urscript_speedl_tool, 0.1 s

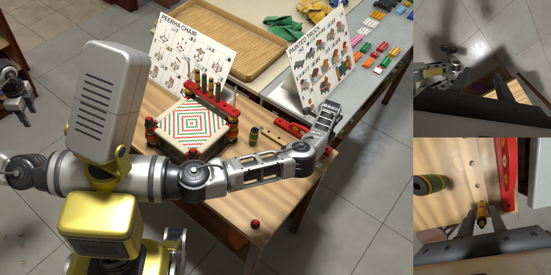R 408 1103 825, 0 100 0, 66 0 75, 34. L -609 957 850, 0 100 0, 1 0 100, 54. Base. Camera 1899, 0 78 62, 100 0 0

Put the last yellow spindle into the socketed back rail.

speedl(in_tool([0.000, 0.000, 0.000, 0.00, 0.00, 0.00]), a=5) # right
rq_move(255) # right
speedl(in_tool([0.000, 0.000, 0.000, 0.00, 0.00, 0.00]), a=5) # left
rq_move(130) # left
set_base([0.000, 0.000, 0.00])
